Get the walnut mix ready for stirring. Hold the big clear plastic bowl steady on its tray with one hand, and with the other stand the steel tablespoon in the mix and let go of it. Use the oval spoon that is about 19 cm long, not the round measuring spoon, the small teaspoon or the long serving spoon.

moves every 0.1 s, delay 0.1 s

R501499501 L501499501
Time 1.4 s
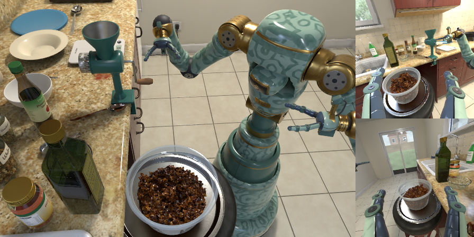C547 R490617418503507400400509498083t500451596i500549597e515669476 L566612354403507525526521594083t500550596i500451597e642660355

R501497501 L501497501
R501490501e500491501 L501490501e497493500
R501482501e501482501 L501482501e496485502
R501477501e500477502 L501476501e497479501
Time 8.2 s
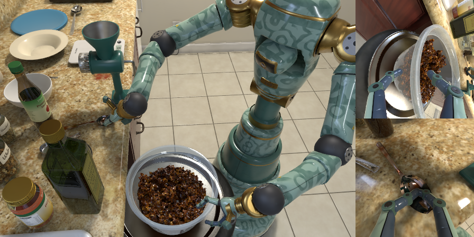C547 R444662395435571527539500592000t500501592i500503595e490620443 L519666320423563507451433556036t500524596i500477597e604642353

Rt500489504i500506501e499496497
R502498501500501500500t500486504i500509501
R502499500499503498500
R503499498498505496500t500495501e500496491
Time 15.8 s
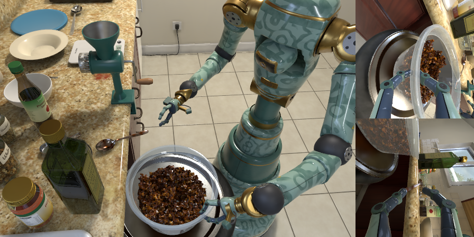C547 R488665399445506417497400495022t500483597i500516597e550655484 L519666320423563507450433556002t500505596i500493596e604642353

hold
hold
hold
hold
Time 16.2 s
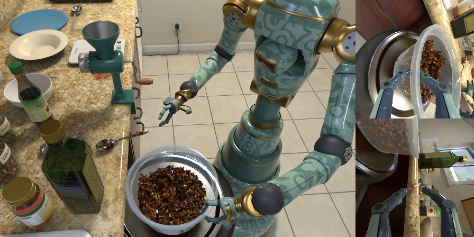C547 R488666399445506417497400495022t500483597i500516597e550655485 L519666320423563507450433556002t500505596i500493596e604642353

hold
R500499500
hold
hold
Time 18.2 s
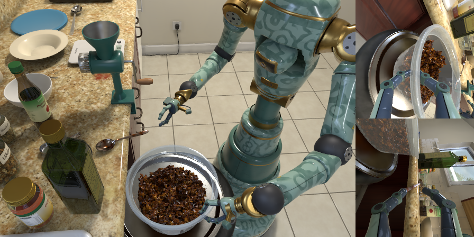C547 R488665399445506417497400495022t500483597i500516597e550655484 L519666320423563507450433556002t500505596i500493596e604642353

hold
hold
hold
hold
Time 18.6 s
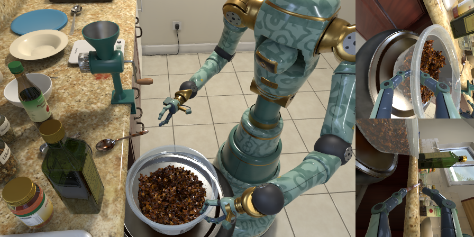C547 R488665399445506417497400495022t500483597i500516597e550655484 L519666320423563507450433556002t500505596i500493596e604642353

hold
hold
hold
hold
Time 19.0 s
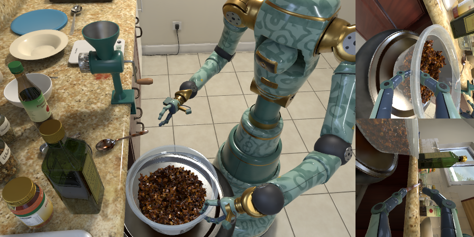C547 R488665399445506417497400495022t500483597i500516597e550655484 L519666320423563507450433556002t500505596i500493596e604642353

hold
hold
hold
hold
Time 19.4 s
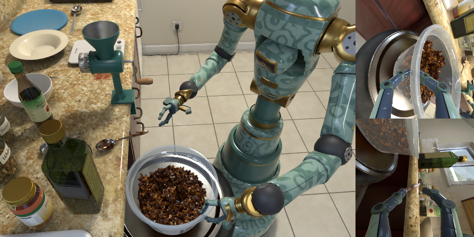C547 R488665399445506417497400495022t500483597i500516597e550655484 L519666320423563507450433556002t500505596i500493596e604642353

hold
hold
hold
hold
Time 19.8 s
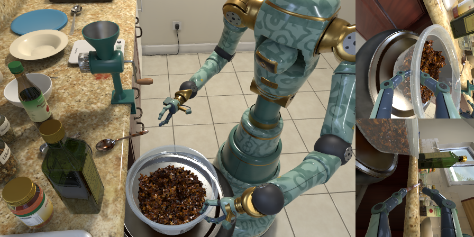C547 R488665399445506417497400495022t500483597i500516597e550655484 L519666320423563507450433556002t500505596i500493596e604642353

hold
hold
hold
hold
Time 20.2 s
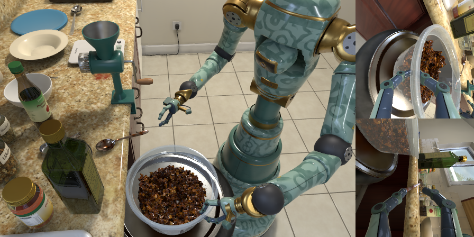C547 R488665399445506417497400495022t500483597i500516597e550655484 L519666320423563507450433556002t500505596i500493596e604642353

hold
hold
hold
hold
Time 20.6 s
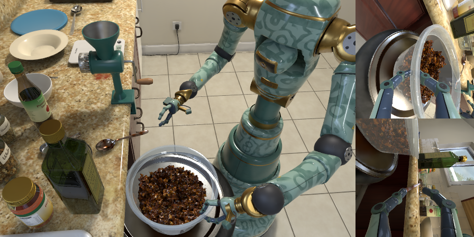C547 R488665399445506417497400495022t500483597i500516597e550655484 L519666320423563507450433556002t500505596i500493596e604642353

hold
hold
hold
hold
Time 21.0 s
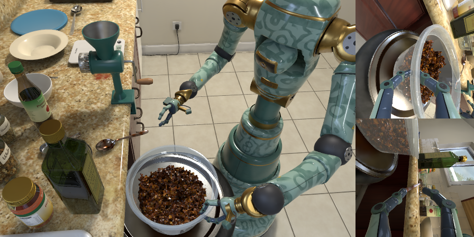C547 R488665399445506417497400495022t500483597i500516597e550655484 L519666320423563507450433556002t500505596i500493596e604642353

hold
hold
hold
hold
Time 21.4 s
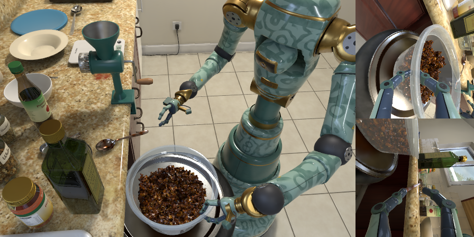C547 R488665399445506417497400495022t500483597i500516597e550655484 L519666320423563507450433556002t500505596i500493596e604642353

hold
hold
hold
hold
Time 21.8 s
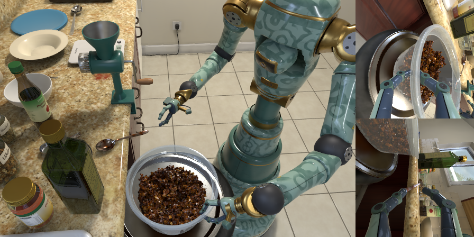C547 R488665399445506417497400495022t500483597i500516597e550655484 L519666320423563507450433556002t500505596i500493596e604642353

hold
hold
hold
hold
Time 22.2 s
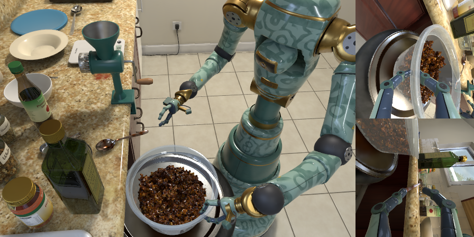C547 R488665399445506417497400495022t500483597i500516597e550655484 L519666320423563507450433556002t500505596i500493596e604642353

hold
hold
hold
hold
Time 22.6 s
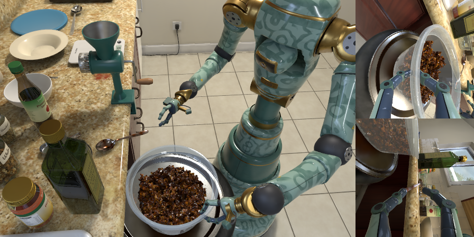C547 R488665399445506417497400495022t500483597i500516597e550655484 L519666320423563507450433556002t500505596i500493596e604642353

hold
hold
hold
hold
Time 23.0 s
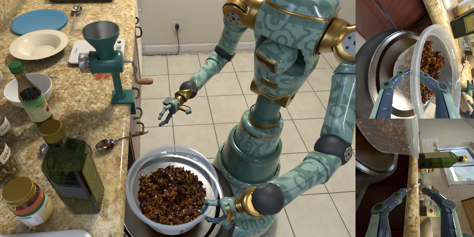C547 R488665399445506417497400495022t500483597i500516597e550655484 L519666320423563507450433556002t500505596i500493596e604642353

hold
hold
hold
hold
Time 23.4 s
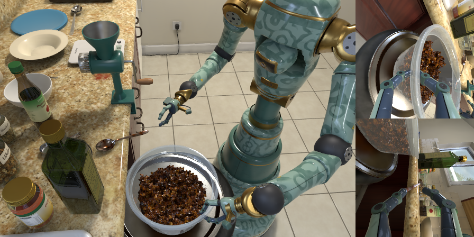C547 R488665399445506417497400495022t500483597i500516597e550655484 L519666320423563507450433556002t500505596i500493596e604642353

hold
hold
hold
hold
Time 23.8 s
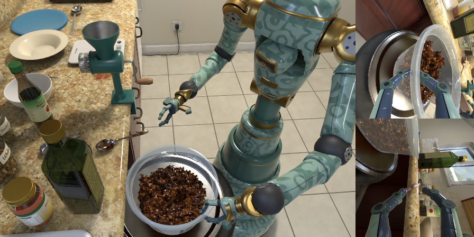C547 R488665399445506417497400495022t500483597i500516597e550655484 L519666320423563507450433556002t500505596i500493596e604642353

hold
hold
hold
hold
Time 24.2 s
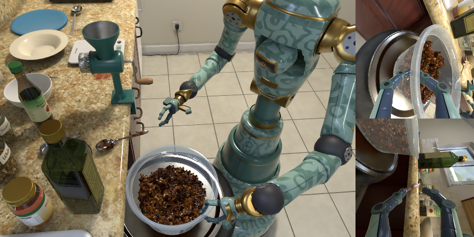C547 R488665399445506417497400495022t500483597i500516597e550655484 L519666320423563507450433556002t500505596i500493596e604642353

hold
hold
hold
hold
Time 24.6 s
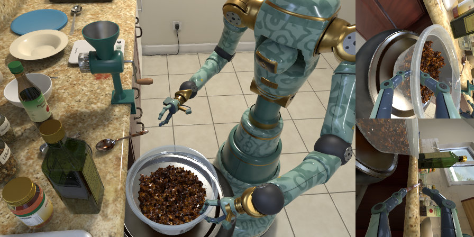C547 R488665399445506417497400495022t500483597i500516597e550655484 L519666320423563507450433556002t500505596i500493596e604642353

hold
hold
hold
hold
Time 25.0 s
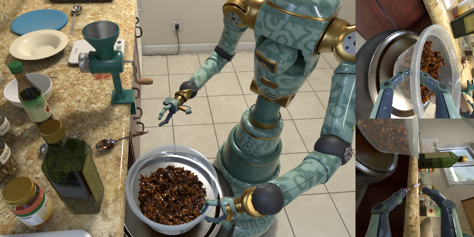C547 R488665399445506417497400495022t500483597i500516597e550655484 L519666320423563507450433556002t500505596i500493596e604642353

hold
hold
hold
hold
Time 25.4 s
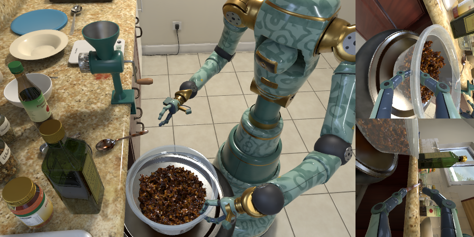C547 R488665399445506417497400495022t500483597i500516597e550655484 L519666320423563507450433556002t500505596i500493596e604642353

hold
hold
hold
hold
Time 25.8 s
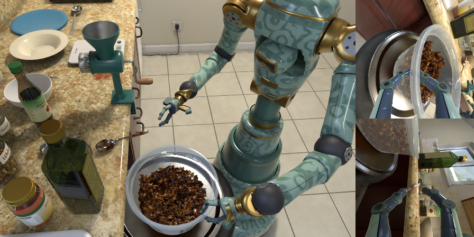C547 R488665399445506417497400495022t500483597i500516597e550655484 L519666320423563507450433556002t500505596i500493596e604642353

hold
hold
hold
hold
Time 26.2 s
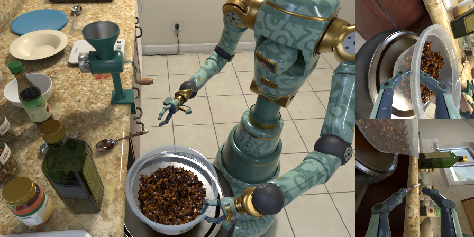C547 R488665399445506417497400495022t500483597i500516597e550655484 L519666320423563507450433556002t500505596i500493596e604642353

hold
hold
hold
hold
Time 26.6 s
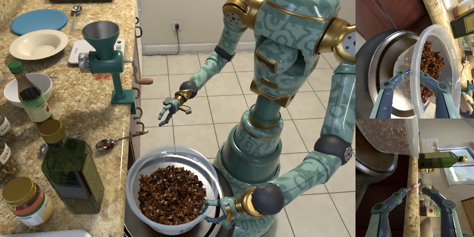C547 R488665399445506417497400495022t500483597i500516597e550655484 L519666320423563507450433556002t500505596i500493596e604642353

hold
hold
hold
hold
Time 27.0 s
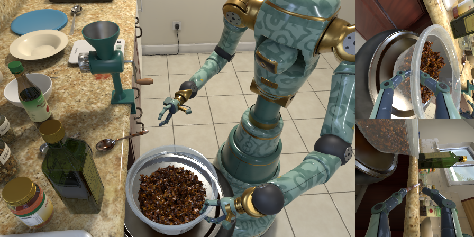C547 R488665399445506417497400495022t500483597i500516597e550655484 L519666320423563507450433556002t500505596i500493596e604642353

hold
hold
hold
hold
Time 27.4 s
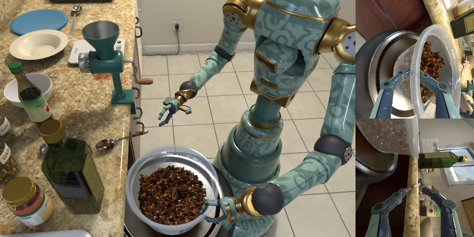C547 R488665399445506417497400495022t500483597i500516597e550655484 L519666320423563507450433556002t500505596i500493596e604642353

hold
hold
hold
hold
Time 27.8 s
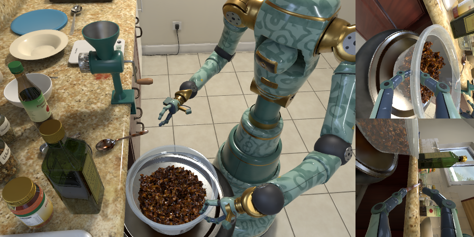C547 R488665399445506417497400495022t500483597i500516597e550655484 L519666320423563507450433556002t500505596i500493596e604642353

hold
hold
hold
hold
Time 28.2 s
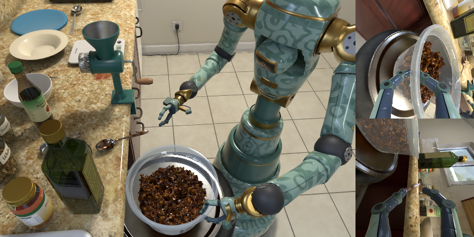C547 R488665399445506417497400495022t500483597i500516597e550655484 L519666320423563507450433556002t500505596i500493596e604642353

hold
hold
hold
hold
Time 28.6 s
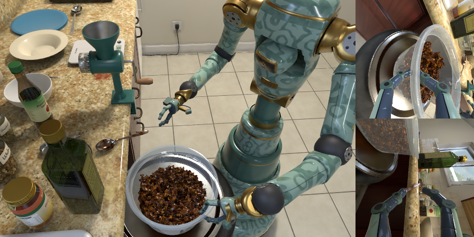C547 R488665399445506417497400495022t500483597i500516597e550655484 L519666320423563507450433556002t500505596i500493596e604642353

hold
hold
hold
hold
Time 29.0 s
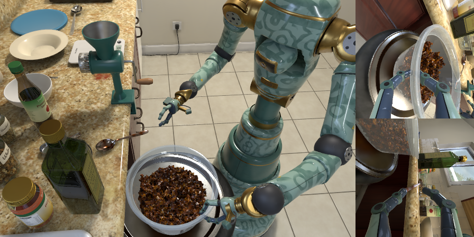C547 R488665399445506417497400495022t500483597i500516597e550655484 L519666320423563507450433556002t500505596i500493596e604642353

hold
hold
hold
hold
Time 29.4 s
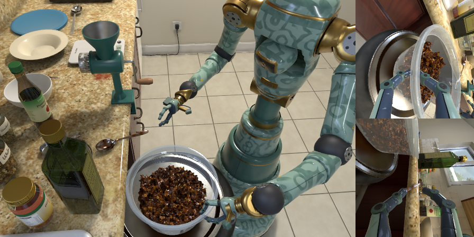C547 R488665399445506417497400495022t500483597i500516597e550655484 L519666320423563507450433556002t500505596i500493596e604642353

hold
hold
hold
hold
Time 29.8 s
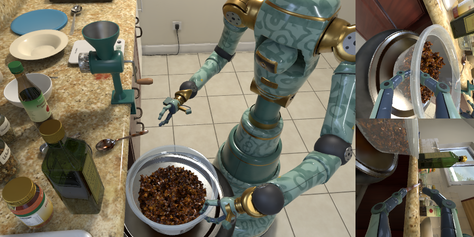C547 R488665399445506417497400495022t500483597i500516597e550655484 L519666320423563507450433556002t500505596i500493596e604642353

hold
hold
hold
hold
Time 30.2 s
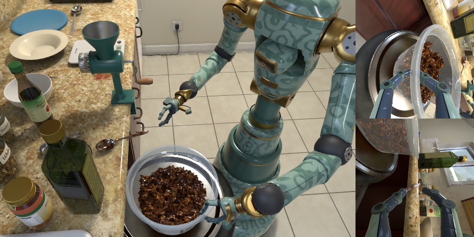C547 R488665399445506417497400495022t500483597i500516597e550655484 L519666320423563507450433556002t500505596i500493596e604642353

hold
hold
hold
hold
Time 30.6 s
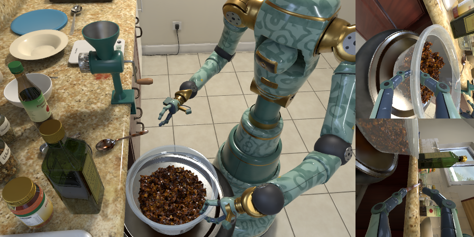C547 R488665399445506417497400495022t500483597i500516597e550655484 L519666320423563507450433556002t500505596i500493596e604642353

hold
hold
hold
hold
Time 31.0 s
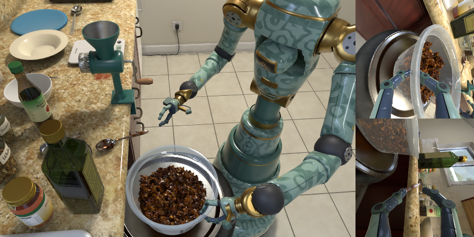C547 R488665399445506417497400495022t500483597i500516597e550655484 L519666320423563507450433556002t500505596i500493596e604642353

hold
hold
hold
hold
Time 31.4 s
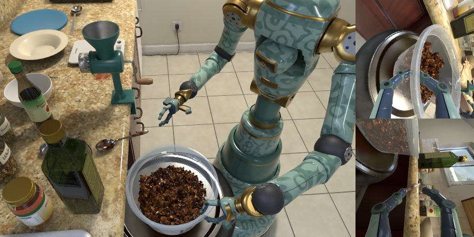C547 R488665399445506417497400495022t500483597i500516597e550655484 L519666320423563507450433556002t500505596i500493596e604642353

hold
hold
hold
hold
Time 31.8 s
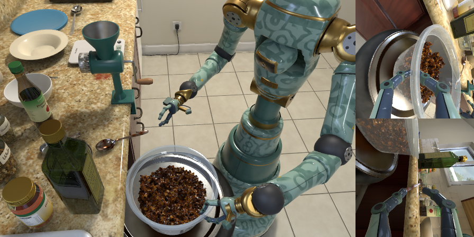C547 R488665399445506417497400495022t500483597i500516597e550655484 L519666320423563507450433556002t500505596i500493596e604642353

hold
hold
hold
hold
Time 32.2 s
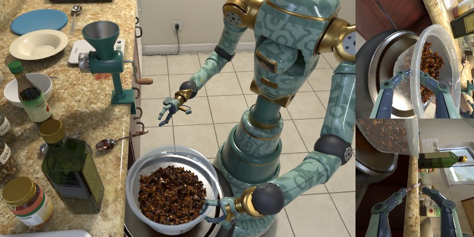C547 R488665399445506417497400495022t500483597i500516597e550655484 L519666320423563507450433556002t500505596i500493596e604642353

hold
hold
hold
hold
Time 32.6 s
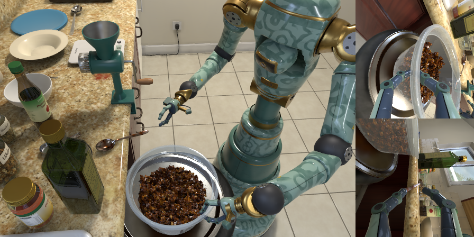C547 R488665399445506417497400495022t500483597i500516597e550655484 L519666320423563507450433556002t500505596i500493596e604642353

Lt500490495i500519489
hold
hold
hold
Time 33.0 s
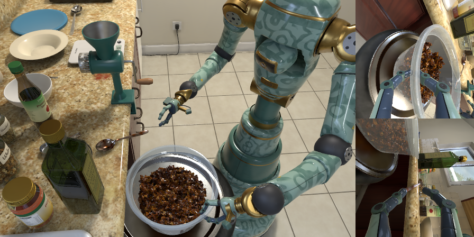C547 R488665399445506417497400495022t500483597i500516597e550655484 L519666320423563507450433556002t500505596i500493596e604642353

R499502500499499500500i500501500
R497505500499498501500
R493510499500497501500
R490514499499496500500
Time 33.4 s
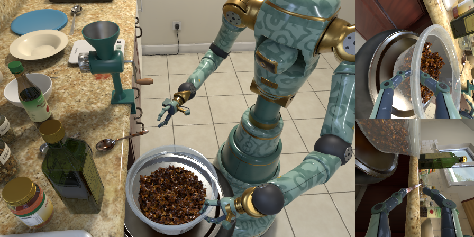C547 R486668398447505415498400496023t500483597i500517597e541652487 L519666320423563507450433556002t500505596i500493596e604642353

R489515499499495500500
R488512498500495501500
R488506496
R489501494500499500500
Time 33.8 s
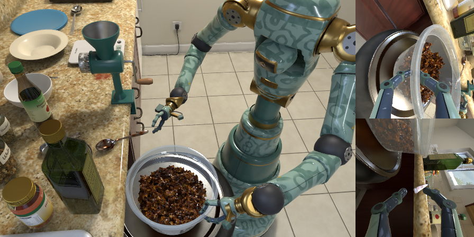C547 R481673397452504412499400497023t500483597i500517597e525647488 L519666320423563507450434556002t500505596i500493596e604642353

R489498492500499500500
R489496491
R490495491
R491495492
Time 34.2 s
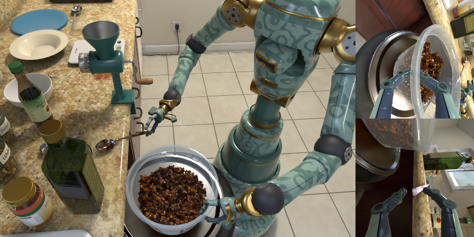C547 R476672393453504412499400497023t500483597i500517597e520646484 L519666320423563507450433556002t500505596i500493596e604642353

R493496494
R496497496
hold
hold
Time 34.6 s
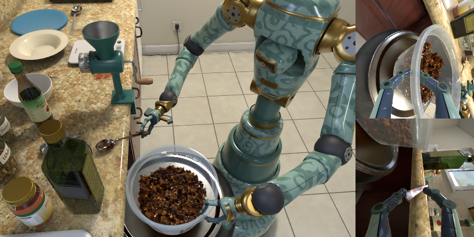C547 R473671391453504412498400497023t500483597i500517597e519647482 L519666320423563507450433556002t500505596i500493596e604642353

hold
hold
hold
hold
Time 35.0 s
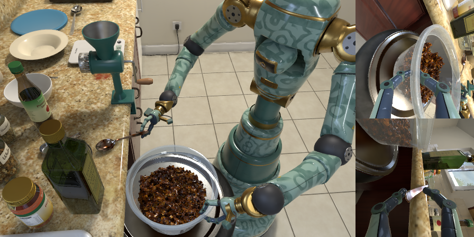C547 R473671391453504412498400497023t500483597i500517597e519647482 L519666320423563507450433556002t500505596i500493596e604642353

hold
hold
hold
hold
